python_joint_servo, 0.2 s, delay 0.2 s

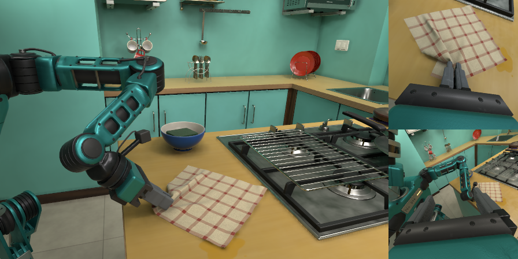R joints 74 32 -26 96 -50 89 -26, 380 -75 1279, -29 90 -31, 96 28 -8, 94. L joints 91 35 -111 116 -130 105 137, 458 234 922, 43 58 -69, 81 -59 1, 8. Torso joints 198. Camera 742 -168 1272, -44 83 -35, 88 47 2
right.servo_j([1.286, 0.560, -0.462, 1.670, -0.874, 1.554, -0.452])
right.gripper.move(0.094)
left.servo_j([1.589, 0.614, -1.941, 2.020, -2.276, 1.834, 2.389])
left.gripper.move(0.008)
torso.move(0.198)

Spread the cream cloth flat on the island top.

right.servo_j([1.285, 0.559, -0.460, 1.671, -0.875, 1.555, -0.451])
left.servo_j([1.611, 0.566, -1.969, 2.043, -2.222, 1.847, 2.465])
left.gripper.move(0.026)
